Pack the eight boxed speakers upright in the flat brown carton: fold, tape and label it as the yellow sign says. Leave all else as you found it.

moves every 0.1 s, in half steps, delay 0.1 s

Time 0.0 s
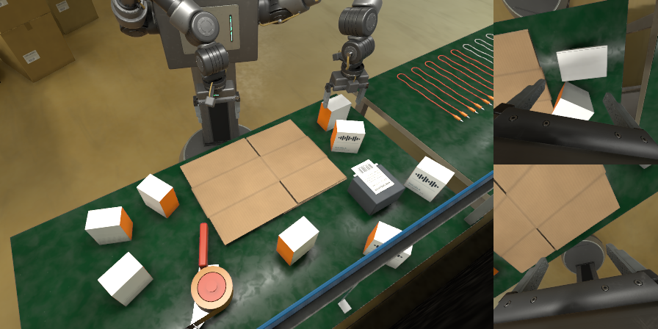C553 R475677431500600500401500485110e426570455 L582687457500600500599500515110e605591508

hold
R500498500 L500498500
R500492500e500492500 L500492500e500492500
R500482500e500482500 L500482500e500482500
R500474500e500472500 L500472500e500472500
R498466501e500466500 L498466501e500466500
R498458501e500460500 L498458501e500460500
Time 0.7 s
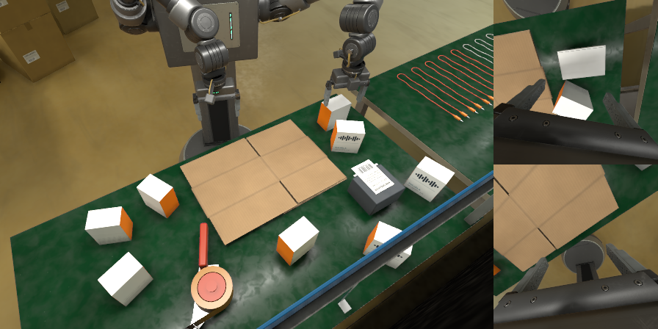C553 R475673431500600500401500485110e426566456 L582683457500600500599500515110e605586508

R500450500e498454501 L500450500e498454501
R500446500e498452504 L500446500e499450503
R500448500e498452504 L500448500e498452501
R498454501e498456501 L498454501e500456500
R500458500e500458500 L500456500e500458500
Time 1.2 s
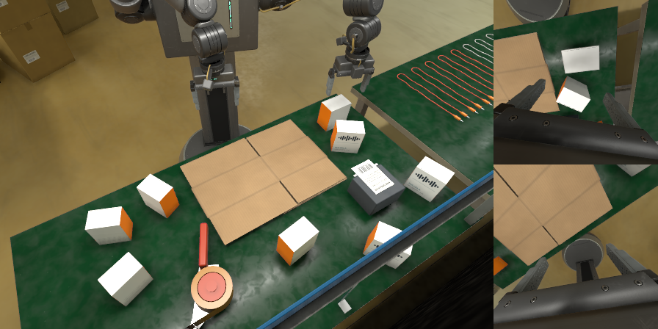C553 R475661431500600500401500485110e425554456 L582671457500600500599500515110e605575508

R500456500e500456500 L500456500e500456500
R500454500e500454500 L500456500e500454500
R500456500e502456499 L498458501e501456497
R500456500e502454499 L498456501e500454500
R500454500e500454500 L500452500e500454500
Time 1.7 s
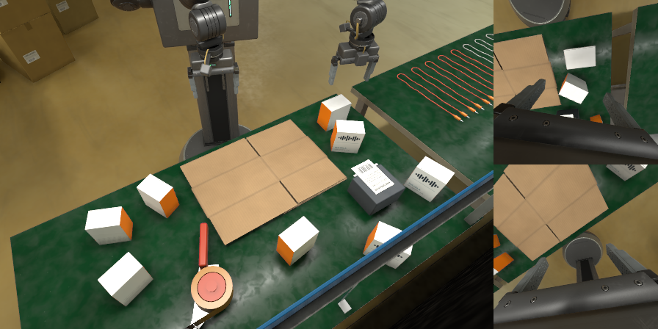C553 R475650431500600500401500485110e425543456 L582660457500600500599500515110e605563508

R500454500e500454500 L500454500e500454500
R498454501e500454500 L500454500e500454500
R498456501e500454500 L500454500e500454500
R498456501e500456500 L500454500e500456500
R500456500e500456500 L498456501e500456500
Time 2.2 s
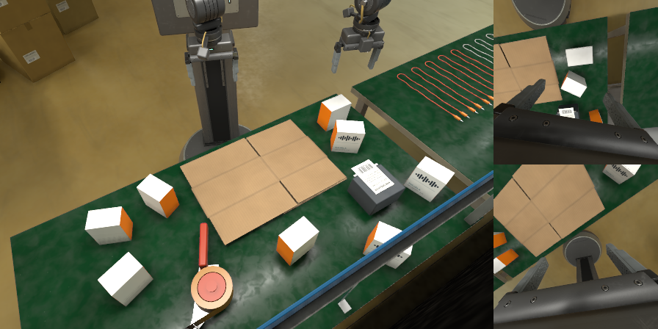C553 R475638431500600500401500485110e425531456 L582648457500600500599500515110e605552508

R500454500e500456500 L498456501e500456500
R500456500e500456500 L500456500e499456498
R500456500e500456500 L500456500e500456500
R500458500e502456499 L500458500e500456500
R500456500e500454500 L500454500e500456500
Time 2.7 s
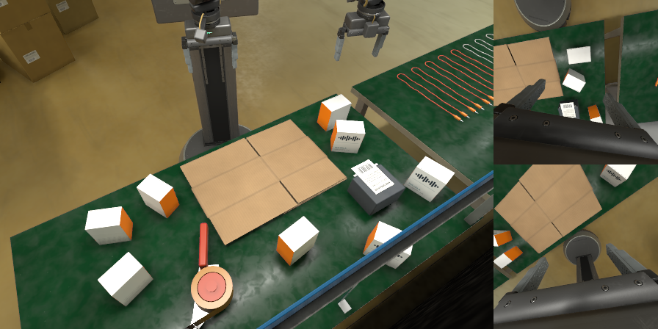C553 R475627431500600500401500485110e425520456 L582637457500600500599500515110e605541508

R498456501e500456500 L500454500e500456500
R498454501e500456500 L500456500e500456500
R500454500e500454500 L498454501e500454500
R500454500e500454500 L498454501e500454500
R500454500e500454500 L500454500e500454500
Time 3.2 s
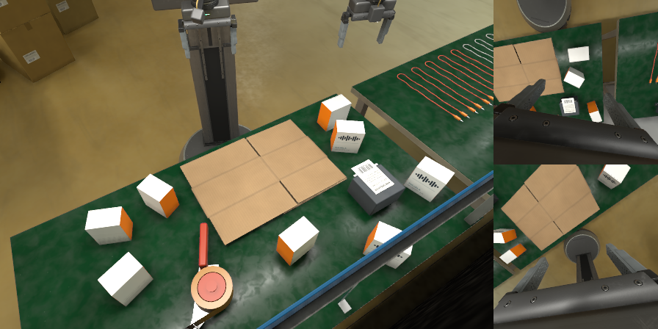C553 R475616431500600500401500485110e425509456 L582626457500600500599500515110e605529508

R500456500e499456498 L500456500e499456498
R500456500e500456500 L500456500e500456500
R500458500e500456500 L498456501e500458500
R498460501e502458499 L500460500e501458497
R498466501e503460493 L500466500e501462494
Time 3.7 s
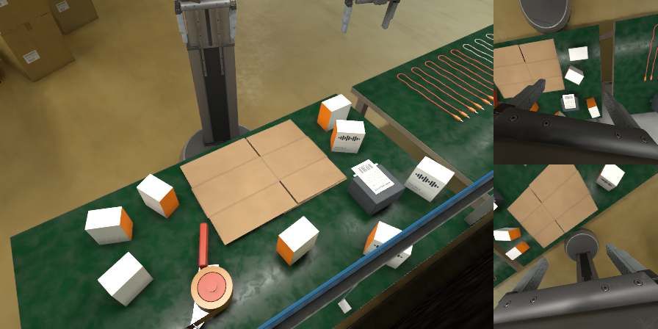C553 R475605431500600500401500485110e425498456 L582615457500600500599500515110e605519508

R498476501e503472493 L500476500e501472494
R500486500e501484497 L499486498e501484497
hold
hold
hold
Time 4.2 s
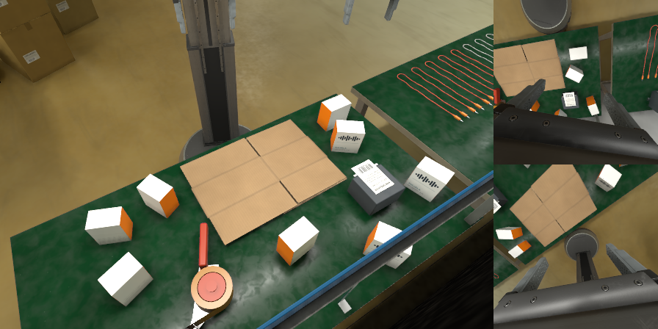C553 R475601431500600500401500485110e426494455 L582611457500600500599500515110e605515508

hold
hold
L500502500498502501500
L505512497493504504500e511510514
L510524494486508508500e519518526
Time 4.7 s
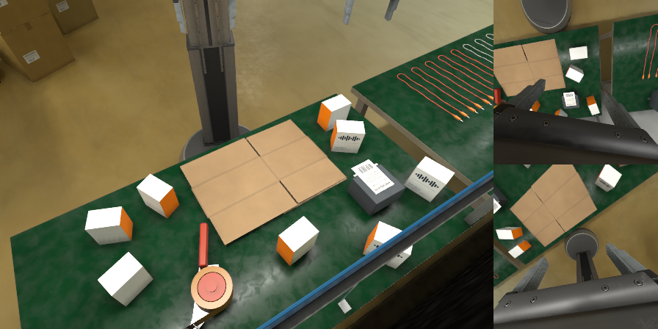C553 R475601431500600500401500485110e426494455 L582612456499600498599502513110e606516509

L514534489480510513500e529532539
L517544485473512514500e536544551
L517554482466514514500e541558559
L518560480459514514500e542570568
L514566477452512513500e543586577
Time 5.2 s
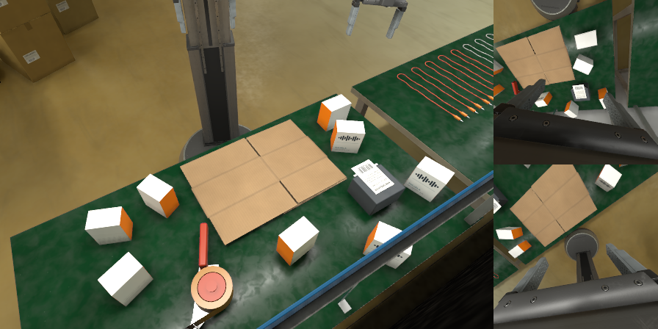C553 R475601431500600500401500485110e426494455 L586623452486596475599515501110e615527521

L513570475447508509500e540600583
L510572478445502506500e533616583
L506574480444496501500e524628581
L501576483447490495500
L496578490454484491500
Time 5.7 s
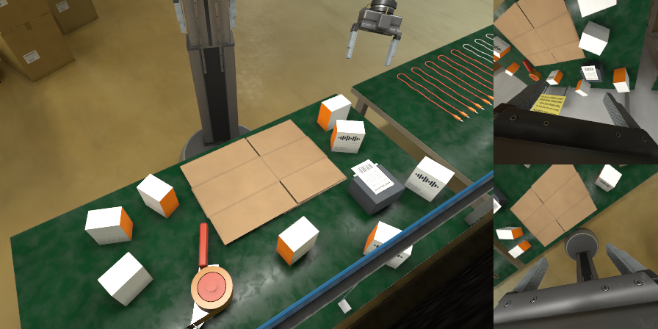C553 R475601431500600500401500485110e426494455 L589642447483575436598516492110e622556540

L488582500463478490500e489644551
L480586510472472489500e479644541
L467588518483472487500e467646530
L456588527493472488500e459638521
L447584533501476490500e454624510
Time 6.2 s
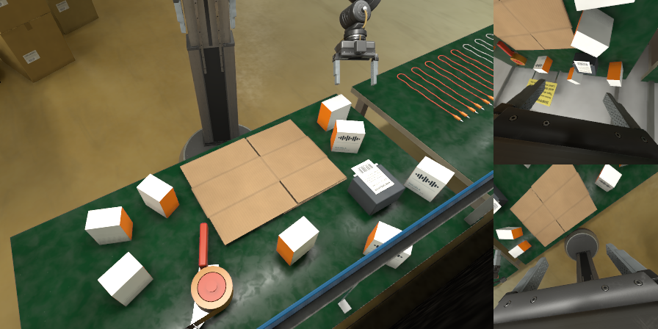C553 R475601431500600500401500485110e426494455 L583663450505561421599506511110e616591550

L439580535507480493500e452612502
L436572537514484496500e451598497
L437562535515488498500e454582493
L442550531513492499500e460564492
L452538525512496500500e469548491
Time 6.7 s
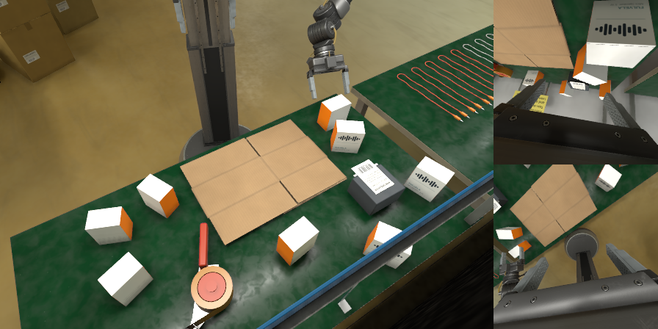C553 R475601431500600500401500485110e426494455 L568680458517568428597501523110e605613549

L467526518509498499500e480532494
L483512511504498500500
L493504504
hold
hold
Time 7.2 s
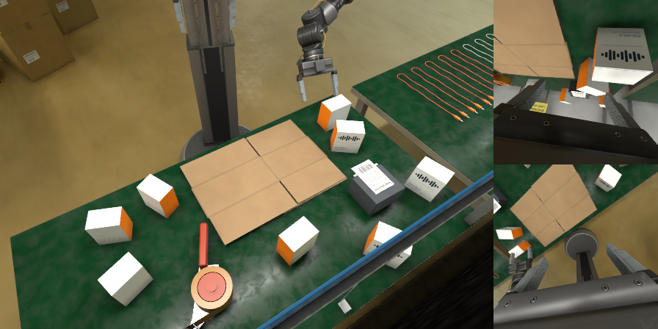C553 R475601431500600500401500485110e426494455 L563684461518570431597500525110e602618548

hold
R500502500
R502506499499500498500
R505512497498498497500
R507518496497496495500
R510522496499496494500
R511528495497496492500
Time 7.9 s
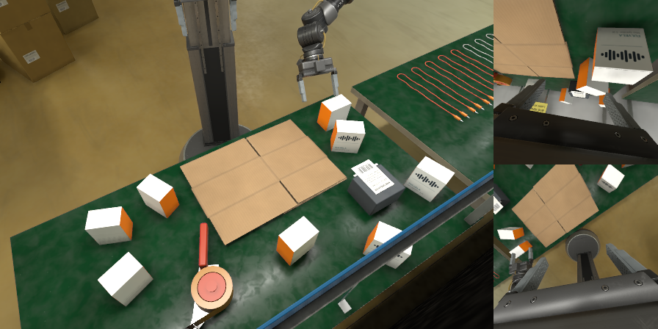C553 R476604430502600499401502484110e426496453 L563684461518570431597500525110e602618548

R516534495496496490500
R518538496493494488500
R520542497493494485500
R522546498493494485500
R525548499494496483500
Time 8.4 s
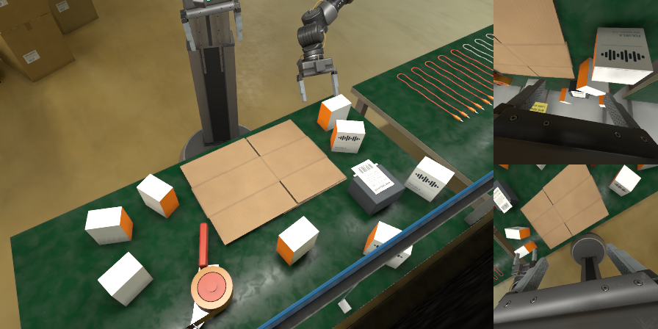C553 R481613429512599495403511479110e426502448 L563684461518570431597500525110e602618548

R529552501493494481500
R529552505492496479500
R530552507492496479500
R533554512491498477500
R534554514491498475500
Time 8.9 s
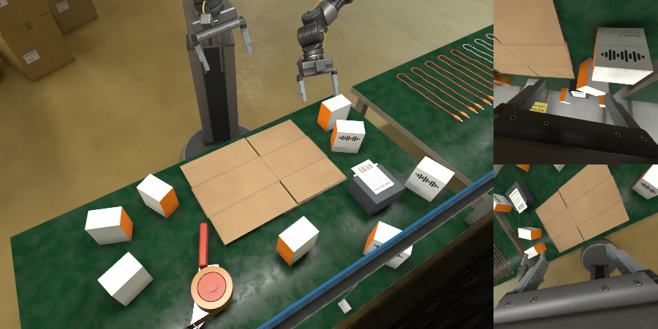C553 R488626430528595490407525474110e427513440 L563684461518570431597500525110e602618548

R534552517490500473500
R530548519489502471500
R528546523489506471500
R525542525489508471500
R523538526489512471500
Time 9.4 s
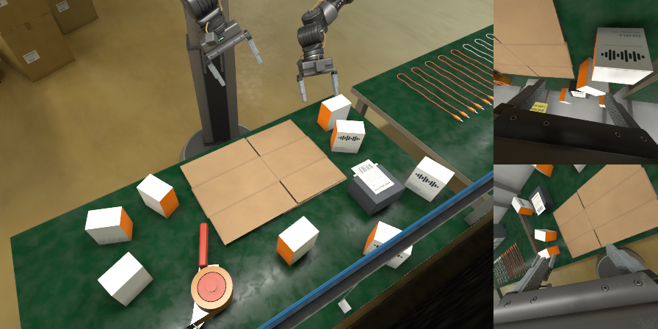C553 R496638435549585481414544473110e428530432 L563684461518571431597500525110e602618548

R517536527488514470500e495586473
R511530529489518471500e491592475
R501526528488522472500
R494522528489524474500
R483520529488528477500e496598493
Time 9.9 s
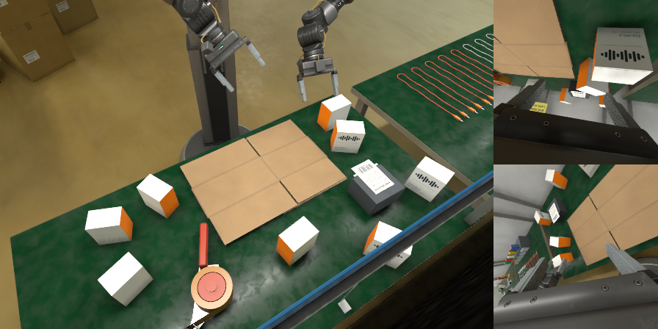C553 R499646442564568465423561480110e427552427 L563684461518571431597500525110e602618548

R473516529487532480500e495602496
R461512529489536483500e493602500
R449516532495542484500e490606506
R454536543517552482500e484624512
R474564556549558472500e469634522
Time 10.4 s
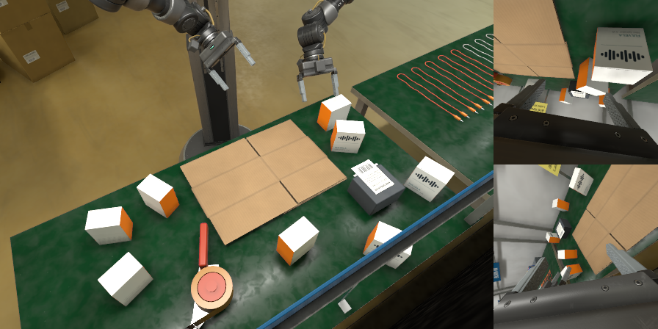C553 R490651450559556442431572499110e424579428 L563684461518570431597500525110e602618548

R496578559573560462500e452632529
R508578554579560456500e442626536
R507570545578562454500e441620546
R497568537570566454500e442614555
R487564525564570456500e443604564
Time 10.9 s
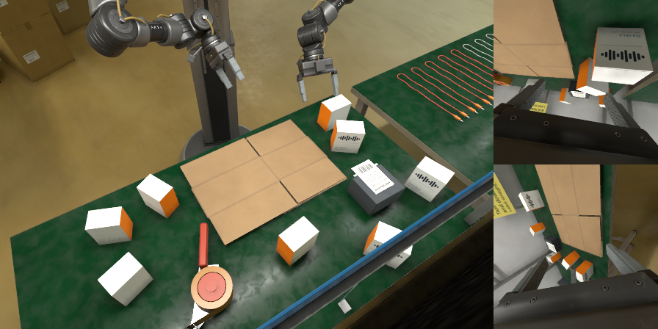C553 R489669463551572452474566571110e409612438 L563684461518571431597500525110e602618548

R480558513559572451500e440598570
R507498489557572429500e440576563
R557406460554570401500e453546541
R578368447555570395500e471532537
R559404459562570410500e482542547
